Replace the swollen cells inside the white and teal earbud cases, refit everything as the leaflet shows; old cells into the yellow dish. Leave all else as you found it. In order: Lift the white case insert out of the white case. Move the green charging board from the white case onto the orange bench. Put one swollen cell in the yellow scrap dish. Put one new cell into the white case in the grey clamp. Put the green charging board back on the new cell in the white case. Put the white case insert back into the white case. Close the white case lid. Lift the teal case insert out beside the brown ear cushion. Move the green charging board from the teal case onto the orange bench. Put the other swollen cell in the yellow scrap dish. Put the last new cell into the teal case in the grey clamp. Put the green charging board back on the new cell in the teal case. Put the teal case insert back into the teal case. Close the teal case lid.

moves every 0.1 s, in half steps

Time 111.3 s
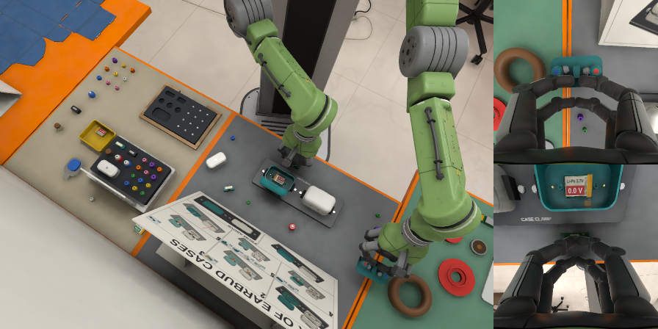C568 R525707338500600501415500553000t518493645i518508645m482504645r482494645e492648407 L568696267483595474415500553004t519511631i518490631m482494630r482506630e582628361

R500498502t500494500i500503499m500506499r500495499 Li503506496
Rt500489501i500510501m500514501r500488501 Li503506496
Rt500489503i500513503 Li503506496
Rt500493502i500509502 Li503506496
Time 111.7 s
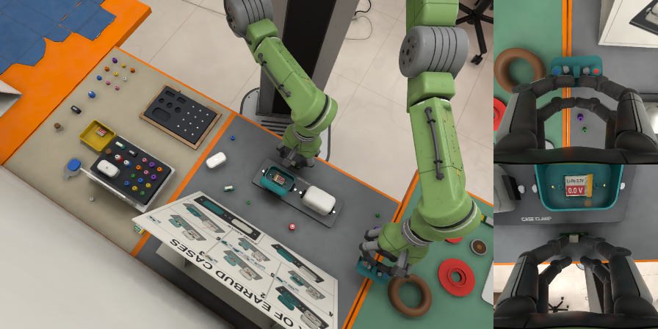C568 R525707338500600500415500553019t518482647i518517646m482516646r482484646e492648407 L568696267483595474415500553004t519511631i518490631m482494630r482506630e582628361

Rt500498501 Li503506496
Li503506497
Li503506497
R500490502 Li503506496
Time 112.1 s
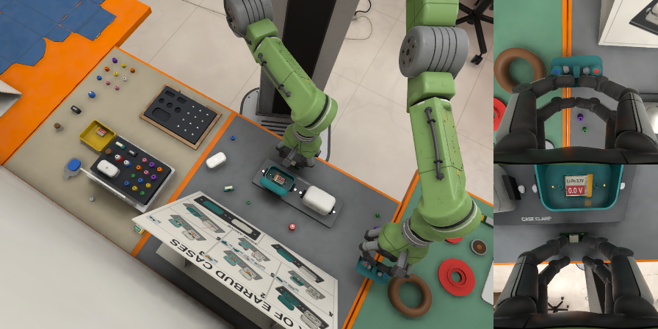C568 R525707338500600501415500553021t518481647i518518646m482518646r482483646e492648407 L568696267483595474415500553004t519511631i518490631m482494630r482506630e582628361

R500476502 Li503506496
R498462500502500498500 Li503506496
R494450498508500494500 Lt500496498i503506496
R486454484512500494500 Li503506497
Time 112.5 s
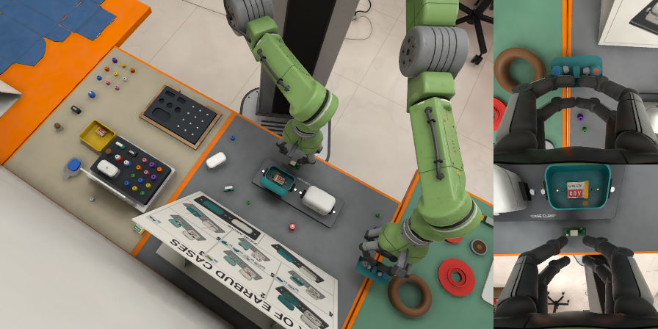C568 R525698337503600504415501553021t518481647i518518646m482518646r482483646e492646406 L568696267483595474415500553004t519511631i518490631m482494630r482506630e582628361

R473472467512500494500 Li503506497
R467488459512500494500 Li503506496
R467494461508500494500 Li503506496
R477496473504500496500 Li503506496
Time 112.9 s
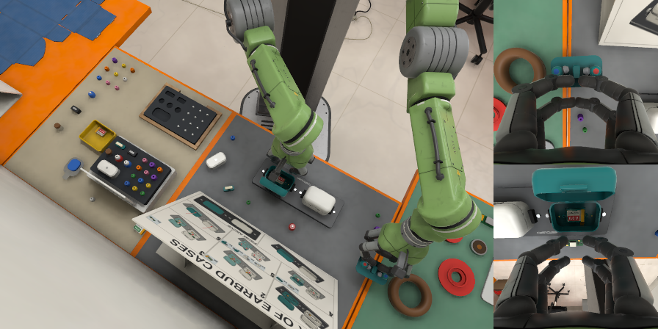C568 R519696329508599511415501553021t518481647i518518646m482518646r482483646e493642397 L568696267483595474415500553004t519511631i518490631m482494630r482506630e582628361

R490498490 Li503506496
Li503506496
Li503506496
Li503506496
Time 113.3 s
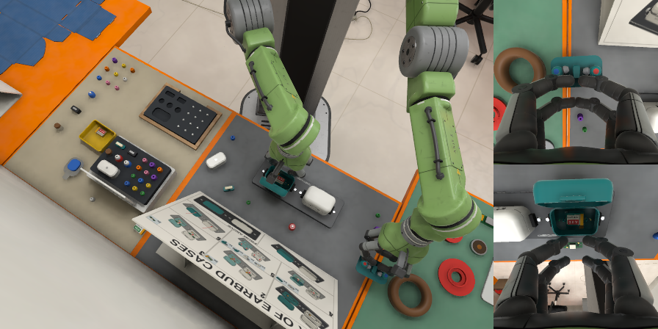C568 R518696328508599511415501553021t518481647i518518646m482518646r482483646e493642395 L568696267483595474415500553004t519511631i518490631m482494630r482506630e582628361

Li503506496
R498500500502500500500 Li503506496
R494506494510500496500 Li503506496
R492514490516500492500 Li503506496
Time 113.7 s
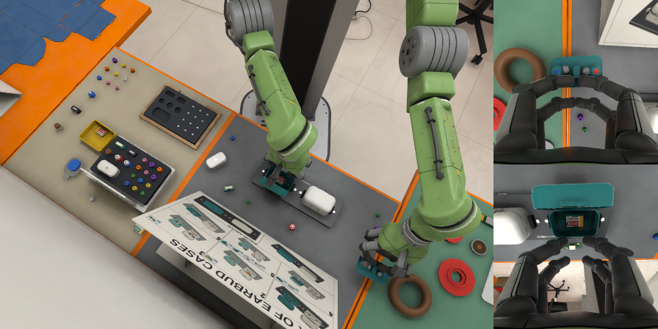C568 R517697327510598516415500553021t518481647i518518646m482518646r482483646e493641393 L568696267483595474415500553004t519511631i518490631m482494630r482506630e582628361

R492520488516500490500 Li503506496
R494524492512500492500 Li503506496
R496524496506500496500 Li503506496
R498520500 Li503506496
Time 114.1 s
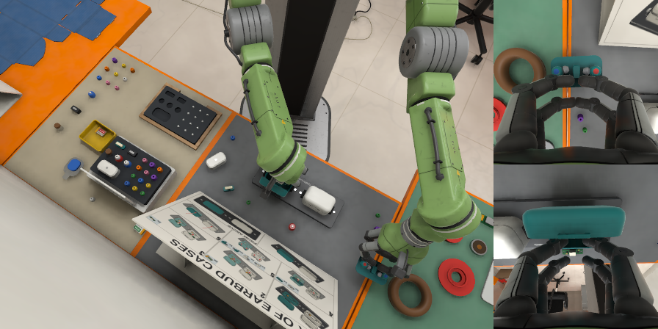C568 R516702325514596524415500553021t518481647i518518646m482518646r482483646e493641387 L568696267483595474415500553004t519510631i518490631m482494630r482506630e582628361

R500516504 Li503506496
R500512504 Li503506496
R498514504t500504499i500498500m500498500r500502500 Li503506496
Rt500506499i500497500m500496500r500504500 Li503506496
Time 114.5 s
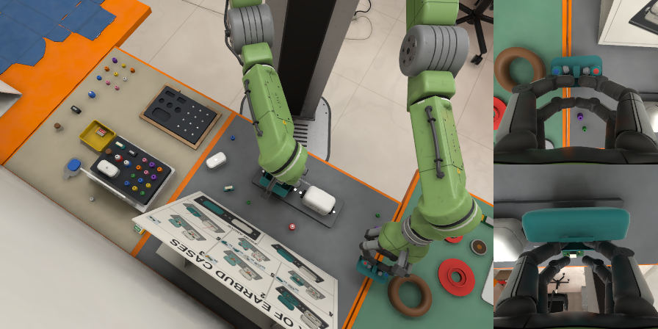C568 R517703325513596523415499553018t518483647i518517646m482517646r482483646e493641386 L568696268483595474415500553004t519510631i518490631m482494630r482506630e582628361

Ri500497501 Li503506496
Rt500505500i500502501m500496500r500504500 Li503506496
Rt500504500m500496500r500504500 Li503506496
Rt500504500m500496500r500504500 Li503506496
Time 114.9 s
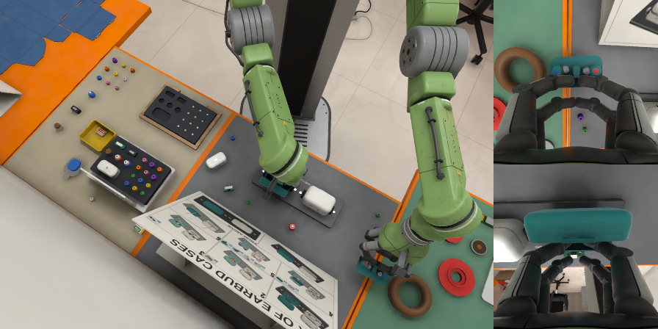C568 R517703325513596523415499553014t518488646i518518647m482512646r482488646e493641386 L568696267483595474415500553004t519510631i518490631m482494630r482506630e582628361

Rt500499500m500495500r500504500 Li503506496
Rt500499500m500495500r500504500 Li503506496
Rm500495500r500504500 Li503506496
Rm500495500r500504500 Li503506496
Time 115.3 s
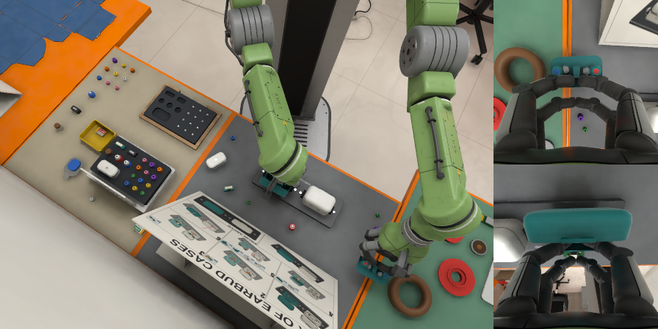C568 R517703325514596523415499553014t518488646i518518646m482507647r482492646e493641386 L568696267483595474415500553004t519510631i518490631m482494630r482506630e582628361

Rt500503499i500496499m500496498r500504498 Li503506496
Rt500511496i500484494m500485492r500515492 Li503506496
Rt500518491i500473487m500475484r500525485 Li503506496
Rt500521489i500470484m500473482r500527483 Li503506496
Rm500474483 Li503506496
Rm500474484 Li503506496
Li503506496
Li503506496
Li503506496
Li503506496
Li503506496
R496510506 Li503506496
R496502506 Li503506496
R496492504 Li503506496
R496482504 Li503506496
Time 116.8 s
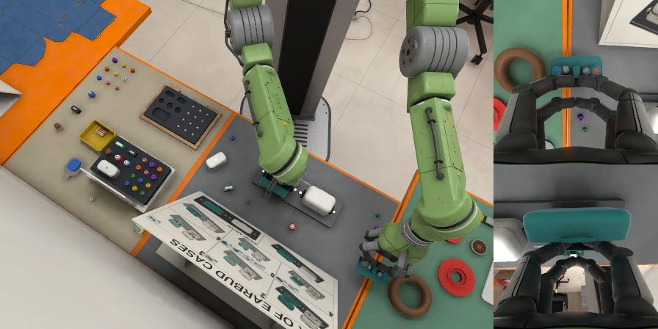C568 R517703325514596523415499553014t518488646i518518646m482505645r482495645e493641387 L568696267483595474415500553004t519510631i518490631m482494630r482506630e582628361

R498470502t500518491i500473487m500477487r500523487 Li503506496
R500456502t500512495i500482493m500486493r500514493 Li503506496
R500442502t500509496i500486495m500489495r500511495 Li503506496
R496432502502500500500t500510496i500484494m500487494r500512494 Li503506496
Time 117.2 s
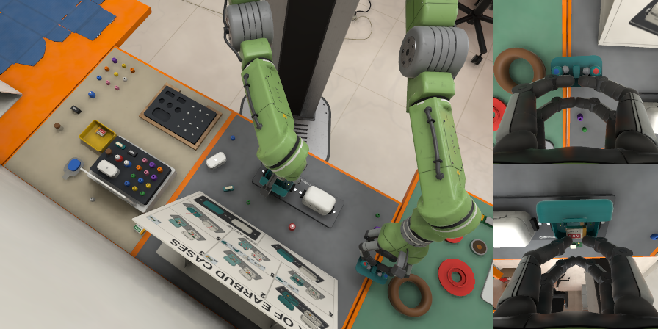C568 R516694325514596523415500553014t518488646i518518646m482505645r482494645e493638387 L568696267483595474415500553004t519510631i518490631m482494630r482506630e582628361

R486430504t500512494i500481492m500484492r500516492 Li503506496
R464442509t500515493i500478491m500481490r500519490 Li503506496
R440462515502500498500t500517492i500475489m500479488r500521488 Li503506496
R417480522t500519491i500472487m500476486r500524486 Li503506496
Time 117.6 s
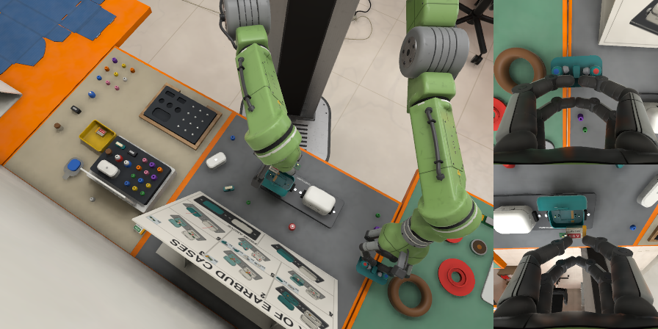C568 R509682327515596524415501553014t518488646i518518646m482505645r482495645e490630389 L568696267483595474415500553004t519510631i518490631m482494630r482506630e582628361

R401494524t500521489i500470484m500474483r500526483 Li503506496
R393500527504498500500r500526484 Li503506496
R391502527e472466515 Li503506496e500502496
R393502527m500474484 Li503506496
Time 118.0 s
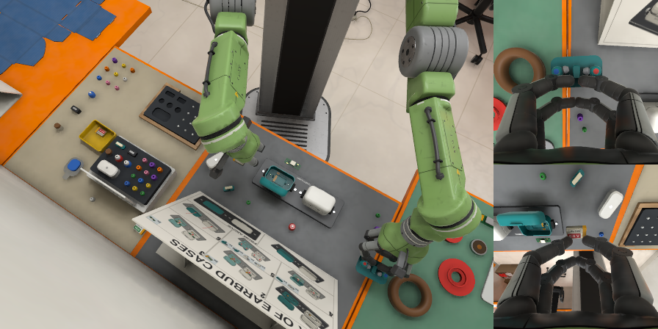C568 R487681332516595525415501552014t518488646i518518646m482505645r482495645e484625393 L568696267483595474415500553004t519510631i518490631m482494630r482506630e582628361

R393502527 Li503506496
R393502529 Li503506496
R393500527 Li503506496
R393500527502500500500 Li503506496
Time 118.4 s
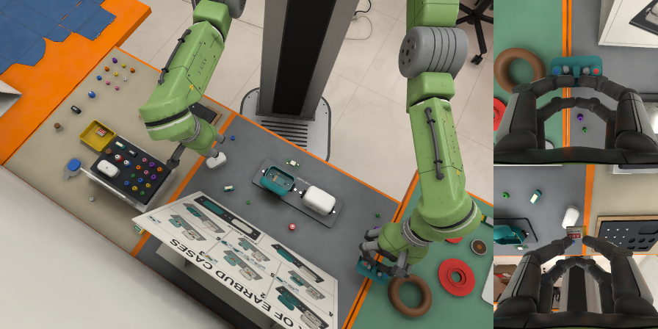C568 R464681337516595525415501552014t518488646i518518646m482505645r482495645e478622395 L568696267483595474415500553004t519510631i518490631m482494630r482506630e582628361

R393500527 Li503506496
R393500527 Li503506496
R393500527502498502500 Li503506497
R395500527 Li503506497
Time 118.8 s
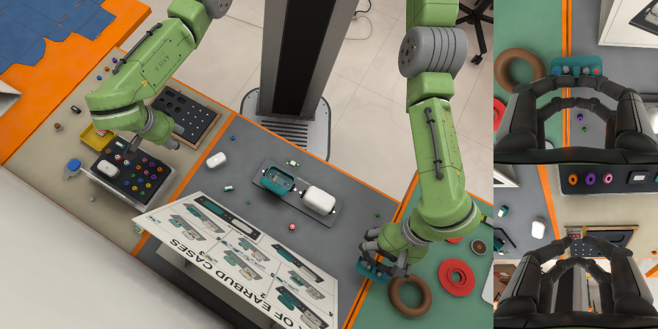C568 R442681343518595526415501553014t518488646i518518646m482505645r482495645e470619393 L568696267483595474415500553004t519511631i518490631m482494630r482506630e582629361

R395500527 Li503506496
R393500527 Li503506496
R393500527 Li503506496
R395500527502500502500 Li503506496
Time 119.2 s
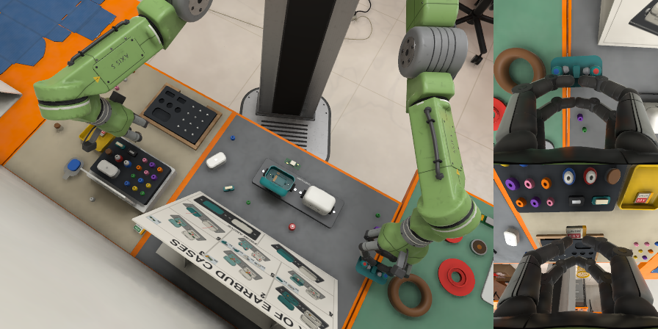C568 R419682348518595527415501552014t518488646i518518646m482505645r482495645e459616389 L568696267483595474415500553004t519510631i518490631m482494630r482506630e582629361

R395498527 Li503506496
R393498527500498502500e432500482 Li503506496e500496496
R397500526e430502484 Li503506497e500494496
R411512522500500502500 Li503506497
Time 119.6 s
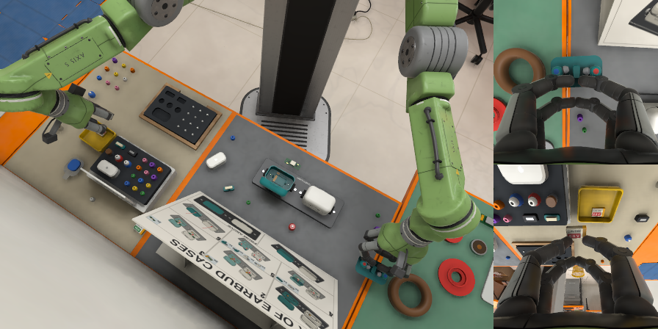C568 R396682354518594528415501552014t518488646i518518646m482505645r482495645e444615386 L567696267483595474415500553004t519510631i518490631m482494630r482506630e582628361

R428524518500500502500 Li503506496
R456548513 Li503506496
R480564506 Li503506496
R496562502 Li503506496
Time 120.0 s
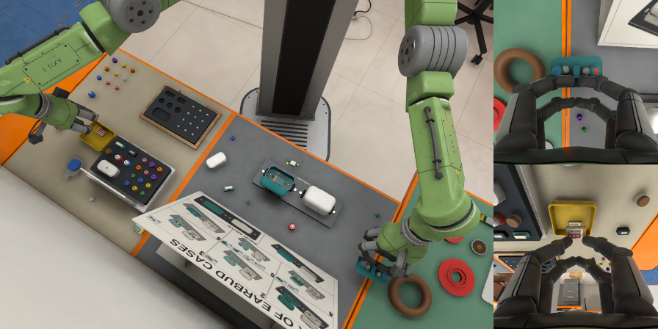C568 R385692357519594529415501552014t518488646i518518646m482505645r482495645e435617383 L567696267484595474415500553004t519510631i518490631m482494630r482506630e582628361

R500546500500500502500 Li503506497
R502526500 Li503506497
L502498502i503506496
Rt501518491i500473487m500477487r500523487 Li503506496
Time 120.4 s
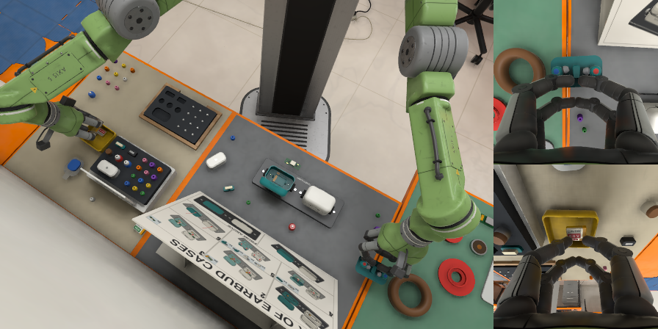C568 R384699357519594529415501552014t518488646i518518646m482505645r482495645e434620383 L567696267483595474415500553004t519510631i518490631m482494630r482506630e582628361

Rt501512495i500482493m500486493r500514493 Li503506496
Rt500509496i500486495m500489495r500511495 Li503506497
Li503506497
R504496502 Li503506496
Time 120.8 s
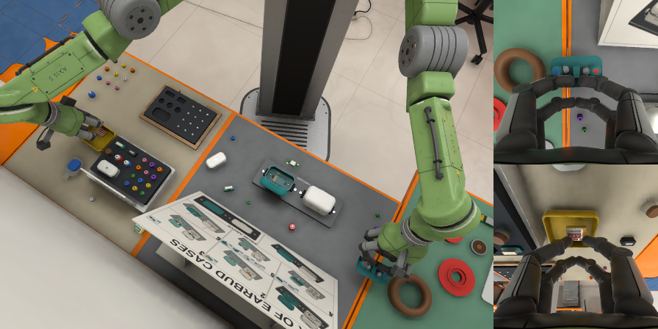C568 R384699357518594529415500552014t518488646i518518647m482505646r482494645e434620383 L568696267483595474415500553004t519510631i518490631m482494630r482506630e582628361

Li503506496
Li503506496
Li503506497
Li503506497
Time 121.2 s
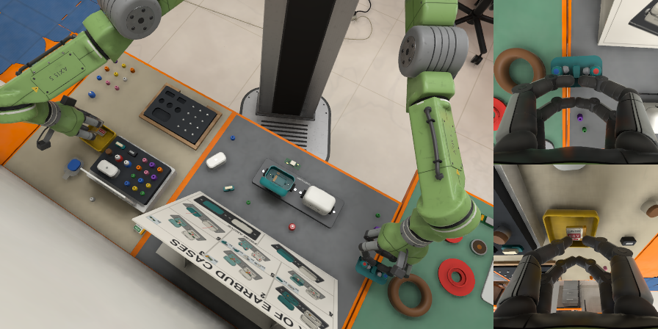C568 R385699357518594529415500552014t518488646i518518647m482505646r482494645e434620383 L568696267484595474415500553004t519510631i518490631m482494630r482506630e582628361

Li503506496
R504504502498500500500 Li503506496
R506516500496500502500 Li503506496
R506522500 Li503506497
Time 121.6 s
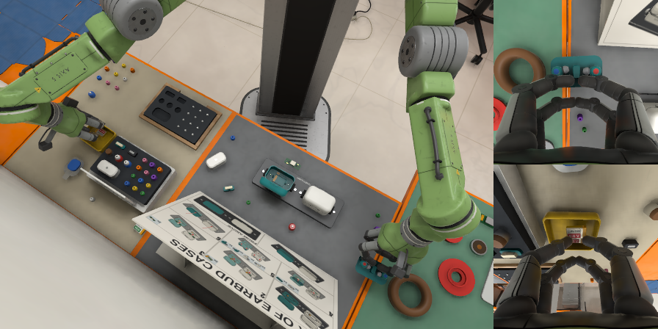C568 R385701356517595528415501552014t518488646i518518647m482505646r482494645e435621383 L568696267484595474415500553004t519510631i518490631m482494630r482506630e582628361

R506522502 Li503506497
R504516502t500508496i500487495m500491495r500509495 Li503506496
Rt500502498i500492497m500499498r500501498 Li503506496
Rt500496500i500498500m500509501r500491501 Li503506496
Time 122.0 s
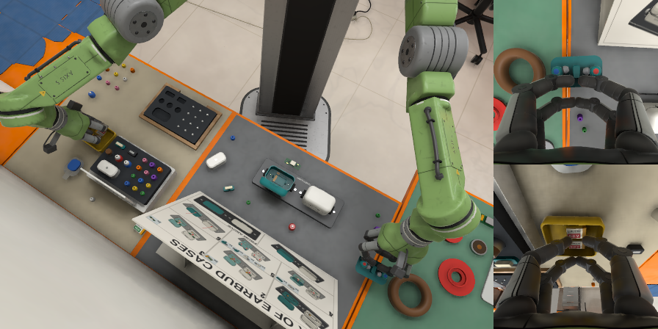C568 R385704356517595528415501552014t518487646i518517646m482506645r482493645e435623383 L567696267484595474415500553004t519510631i518490631m482494630r482506630e582628361

Rt500494500i500501500m500512501r500488501 Li503506497
Rt500495501r500490502 Li503506497
R502498502 Li503506496
Li503506496
